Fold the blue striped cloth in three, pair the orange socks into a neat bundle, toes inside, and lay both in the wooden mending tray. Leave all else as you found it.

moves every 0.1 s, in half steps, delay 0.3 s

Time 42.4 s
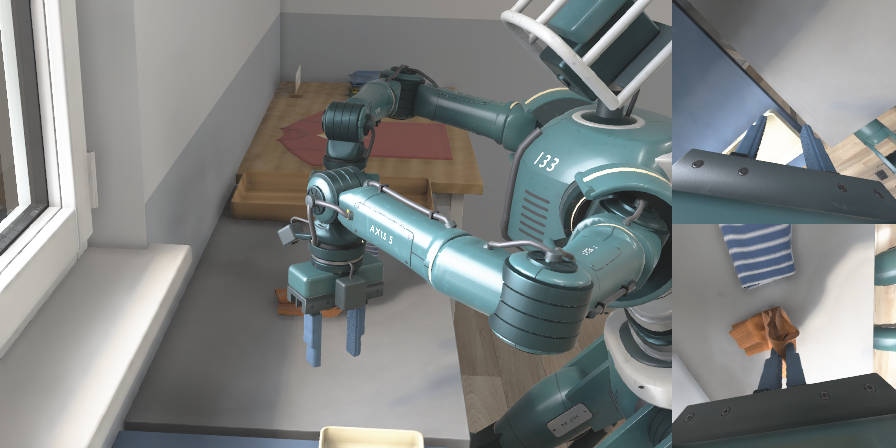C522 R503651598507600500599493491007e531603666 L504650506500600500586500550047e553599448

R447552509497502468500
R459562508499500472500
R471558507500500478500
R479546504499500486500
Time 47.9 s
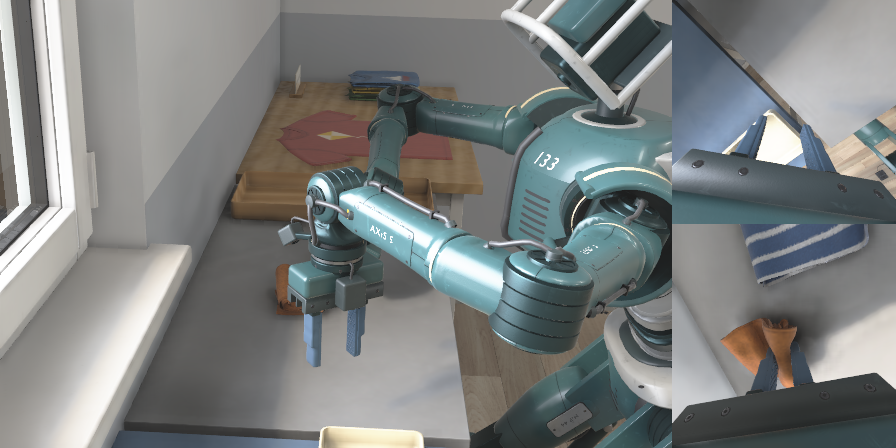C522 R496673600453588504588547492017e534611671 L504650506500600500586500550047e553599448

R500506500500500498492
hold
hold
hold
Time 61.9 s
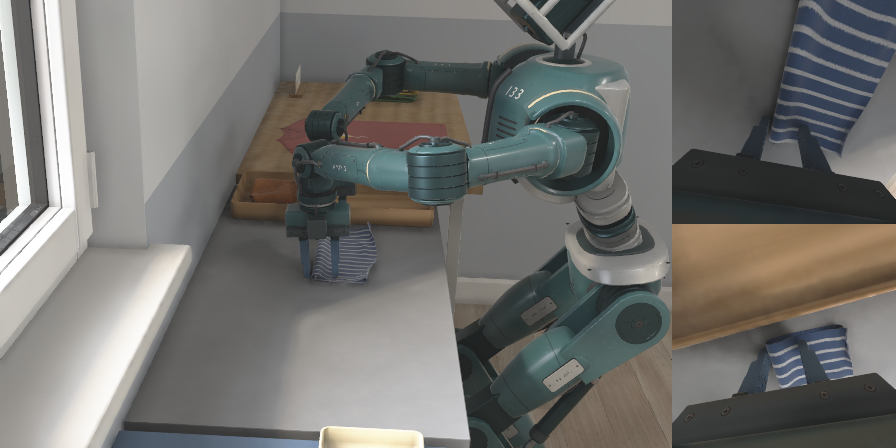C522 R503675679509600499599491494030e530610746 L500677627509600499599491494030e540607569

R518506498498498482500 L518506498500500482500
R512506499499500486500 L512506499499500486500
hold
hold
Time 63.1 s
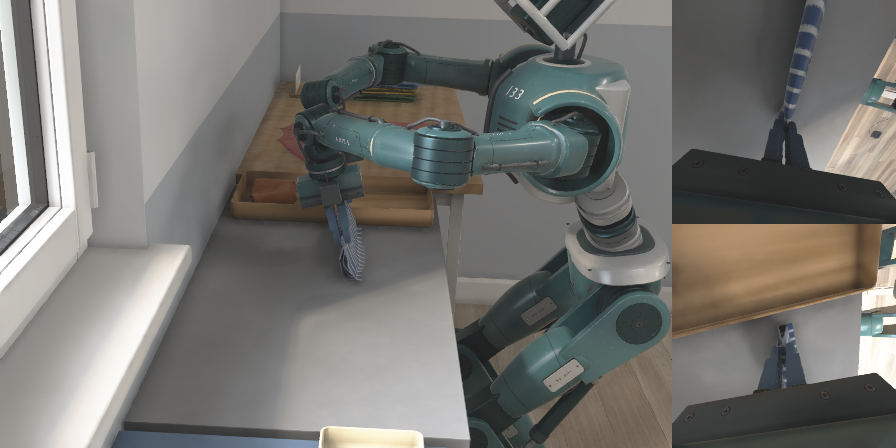C522 R509655681524597501597476504007e531602747 L511656629524597501597476503005e542599568

R463470565500448500500e510462515 L550470596500448498500
R463478563502448500500e511464511 L548478603502448498500
R466484561500448500500e511470513 L545482609502448498500
R468486559500448500500e510480517 L544486615502448498500
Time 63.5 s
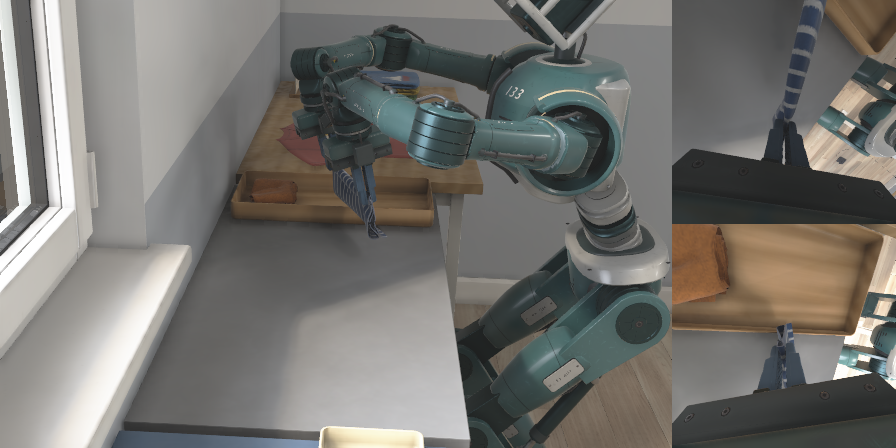C522 R502644695523597509589476538007e532595751 L522645647522597509589477538005e539592573

R474490560500448500500e512478519 L544490621502448500500
R480494558500448500500e513480526 L543494629502448500500
R486498559500448500500e513490531 L542498635504448498500
R490504557502450500500 L538502639504448498500
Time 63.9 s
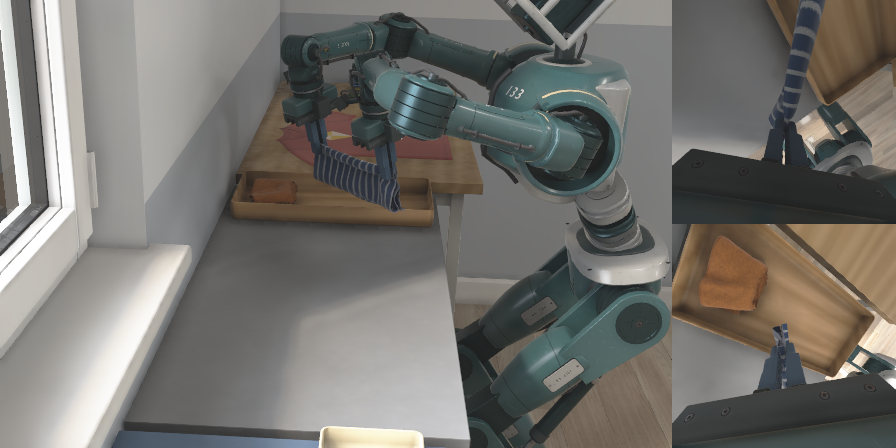C522 R495641708517597517567476570007e535589755 L532642672517597516568476570005e533585588

R496508556502452500500 L536508640502450498500e498464631
R502512557502452500500 L534512640504452498500e510470636
R504518555502454498500 L530518636504454498500e519482631
R507526545502460498500 L524526621504458498500
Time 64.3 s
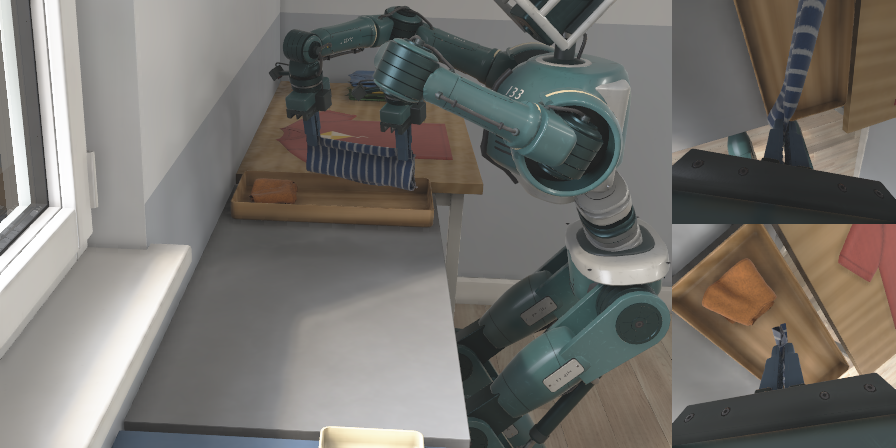C522 R492641721509597523536475590005e538588763 L540643701510597522536476590005e530576615

R507542531504470498500 L515542588506470501500
R505556515504482500500 L507556551508482501500
R501558490506492501500 L501560510510492499500
R499550470508498499500 L498552478510498499500
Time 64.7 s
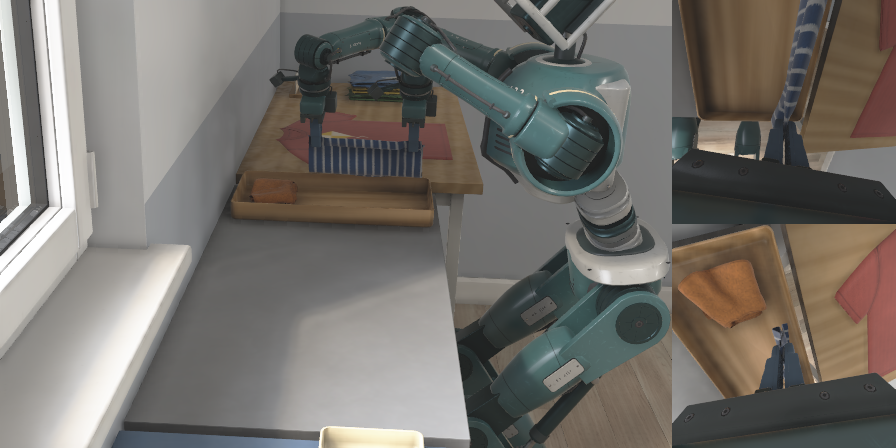C522 R494647731502596527508473596005e542591772 L546649726502597526508474596005e534575640

R499542456508500499500 L498544458508500501500e489500467
R499538452506500501500 L497538453506500501500e492494463
R498534458504500500500 L498534460506500501500e493498469
R498532464504500500500 L498534466504500498500e493504475
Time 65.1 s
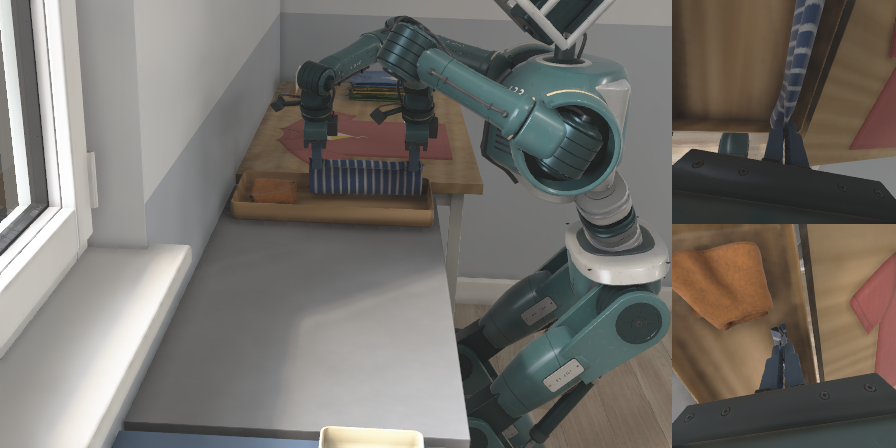C522 R494659726502595533504467594005e538596766 L546660723501595532504468595005e532577638

R499532470504498500500 L497534472504500498500
R499534472 L499534474
R499534474502500500500 L499532474502500500500
R498530478504500500500 L498530478502500500500
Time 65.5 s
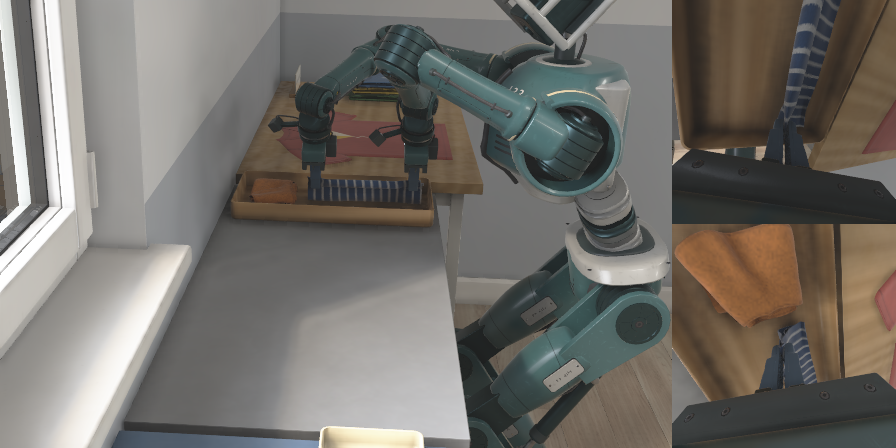C522 R494666717502593536504464593005e534599758 L545668715502593536504464593005e531578633

R499516486 L499518488
L500506496
hold
hold
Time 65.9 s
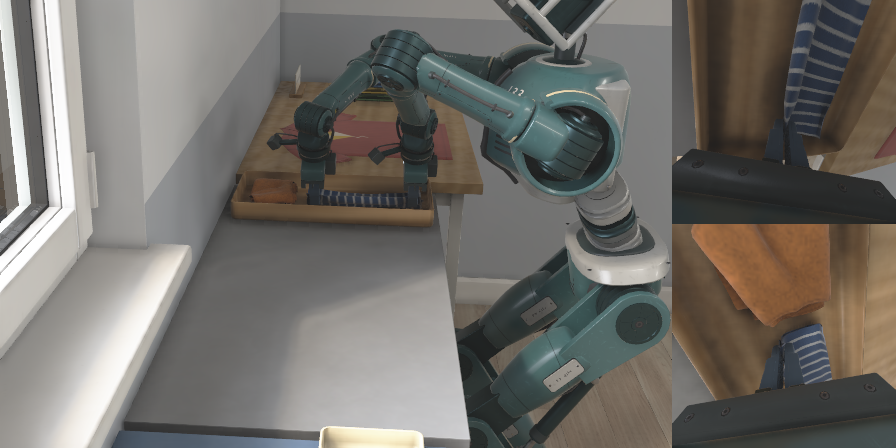C522 R493672713502593538504462592005e532603753 L545674711502593537504463593005e530579631

R500500500
hold
R500500500498500500525 L500500500500500500525
R499500494488500501500 L499498494490500501500
R499498486474500501500 L499498486474500501500
R501496476464500500500 L499496476462500502500
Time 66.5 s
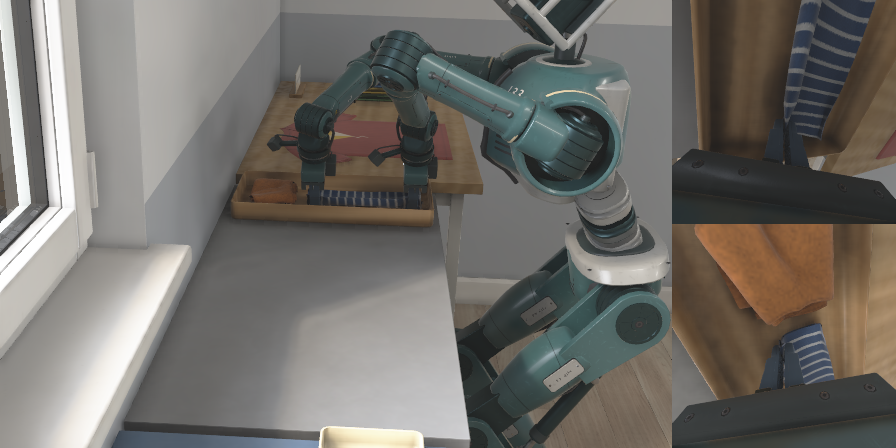C522 R493672713502593537504463593006e532603753 L545674710502593537504463593005e530579631

R497496468458500502500 L500496466458500502500
R497484470464500502500 L501482468464500502500
R498466478474502501500 L500466478474500501500e516476516
R499446488486500501500 L499446488486500501500e514470497
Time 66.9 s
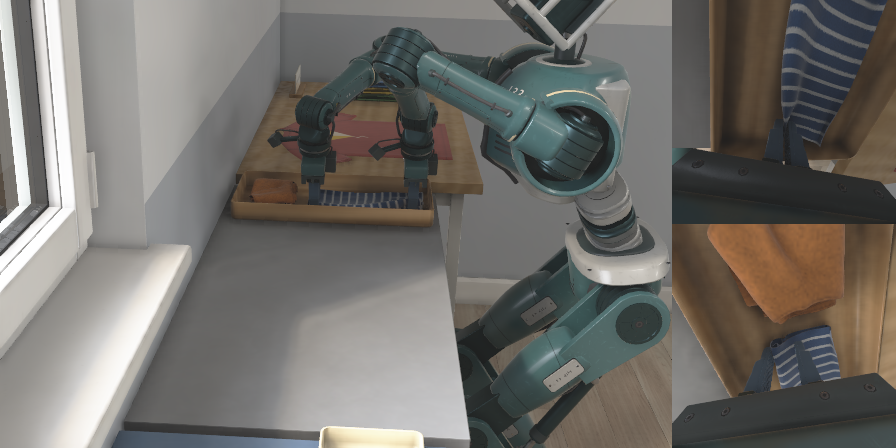C522 R493672709501599517504483599030e534605762 L545673706501599516504484599009e532578636

R500434498 L500434498e512470483
R500450500 L500452500e508480485
R500482500 L500482500
hold
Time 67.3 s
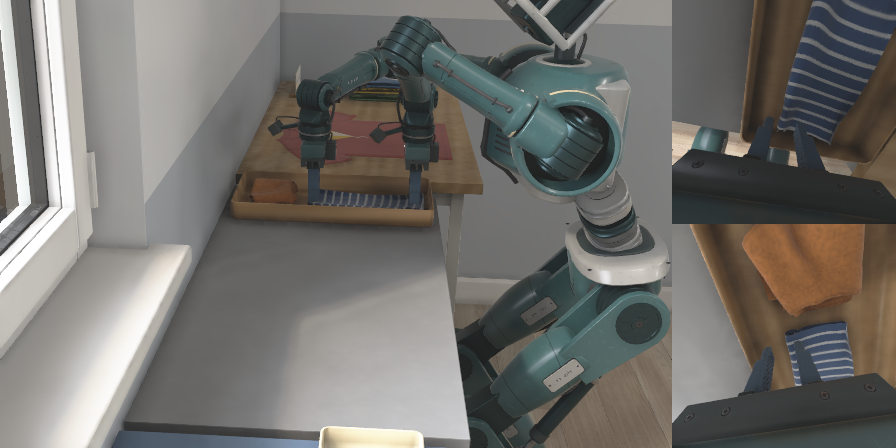C522 R493663705500600500504500600030e537601766 L545664702500600500504500600030e535572637

hold
R508478519500500500540 L497480468500500500540
R516456538500500500540 L495458433500500500540
R521444548500500500540 L495444413500500500540e512464403
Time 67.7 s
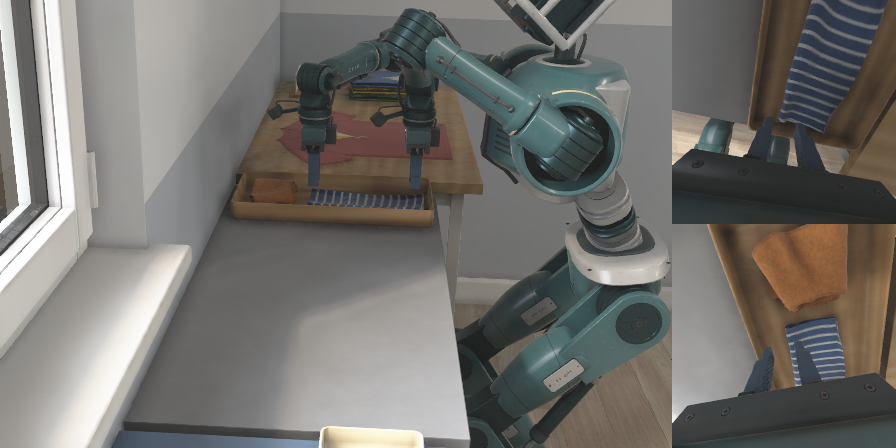C522 R493658705500600500504500600030e537600765 L545660702500600500504500600030e535571636

R523440553500500500540e534468544 L494440405500500500540e519464391
R523438553500502498532 L494440403e526474388
R521442548 L495444409e529484394
R518454540 L496454425
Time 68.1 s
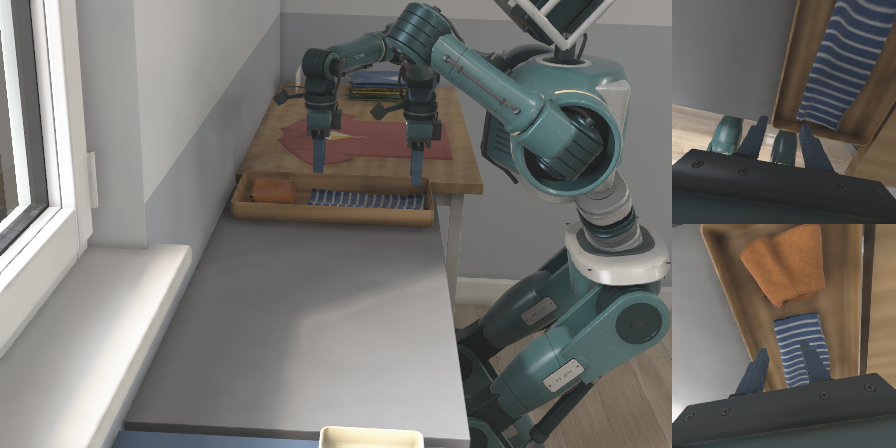C522 R497649713500600500504500600053e543595775 L544650688500600500504500600054e538564616

R513466531 L496466445498500500500
R506482517 L497482472
hold
L500500500
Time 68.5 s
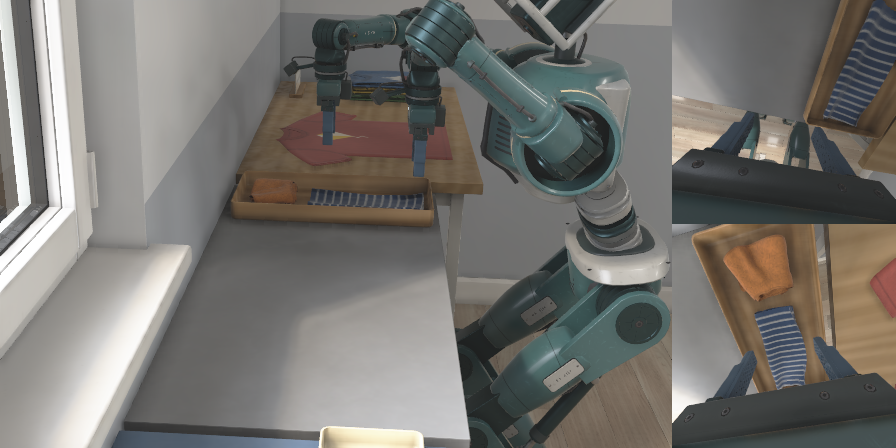C522 R501637723500600500505500600080e549591781 L543639670500600501504499600080e543562596

hold
hold
hold
hold
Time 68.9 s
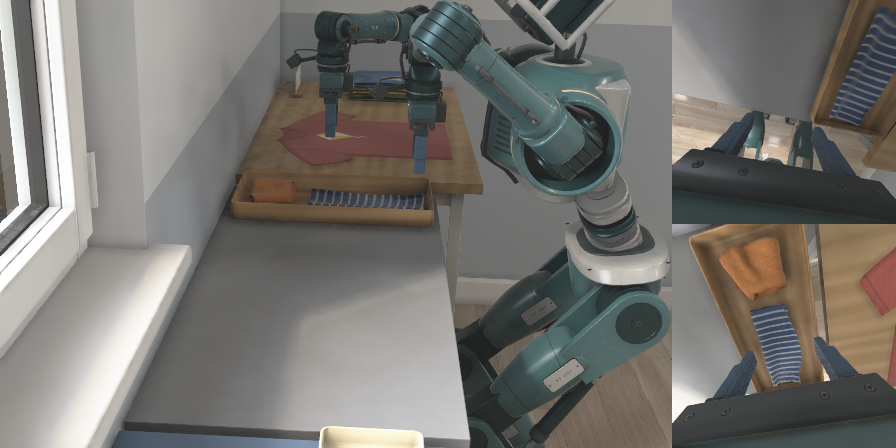C522 R501636724500600500505500600080e549591781 L543637668500600500504500600080e544562595

hold
hold
hold
hold
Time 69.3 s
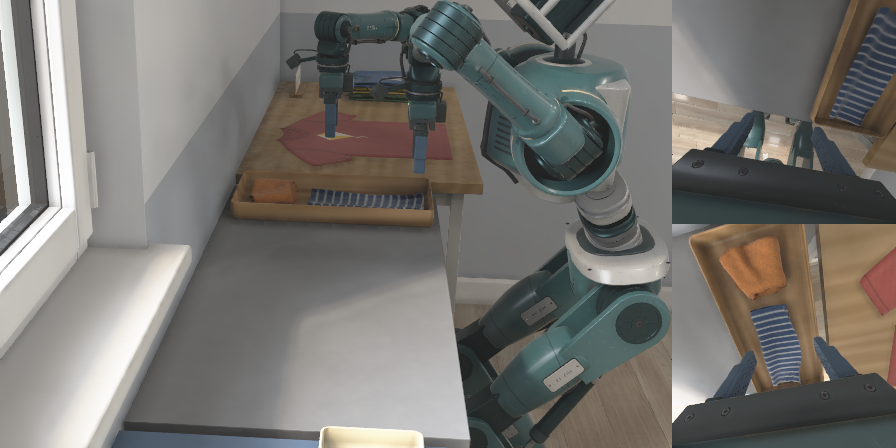C522 R501636724501600500505500600080e549591781 L543637668500600500504500600080e544562595

hold
hold
hold
hold
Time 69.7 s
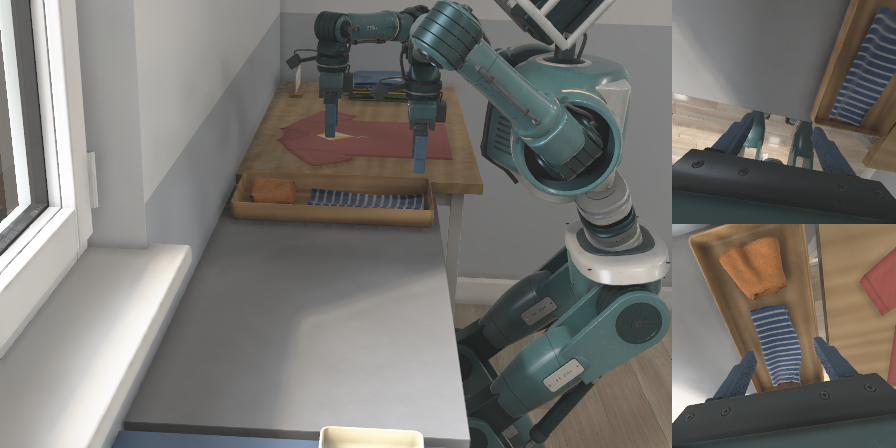C522 R501636724501600500505500600080e549591781 L543637668500600500504500600080e544562595

done
